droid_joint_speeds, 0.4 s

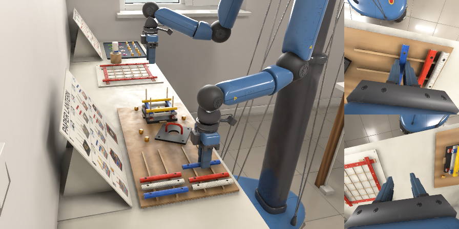R joints 19 7 104 0 -111 -19, 451 -343 169, 1 0 -100, 0 100 0, 45. L joints 15 -2 90 0 -88 -14, 407 302 33, 0 0 -100, 0 100 0, 15. Torso joints 805. Base. Camera 721 1027 611, -24 -85 -47, -97 25 3

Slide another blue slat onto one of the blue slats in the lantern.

[0.00, 0.00, 0.00, 0.00, 0.00, 0.00, 0.52, -0.05, -0.02, 0.25, 0.00, -0.23, -0.28, 0.90, 0.000, 0.000, 0.000, 0.000]
